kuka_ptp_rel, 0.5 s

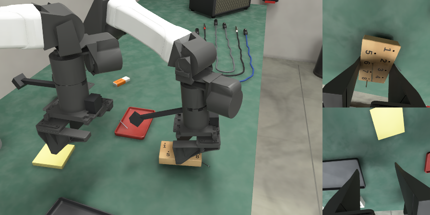R joints 52 32 65 84 92 46, 270 13 114, 2 -3 -100, -10 99 -3, 75. L joints 18 48 56 72 94 33, 485 149 32, 10 5 -99, -26 97 2, 59. Camera 632 -357 523, -29 77 -57, 93 36 1

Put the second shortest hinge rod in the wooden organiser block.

L: PTP_REL {A1 -1.15, A2 -5.57, A3 9.54, A4 -2.44, A5 2.01, A6 18.42}
L: GRIP(49.4)
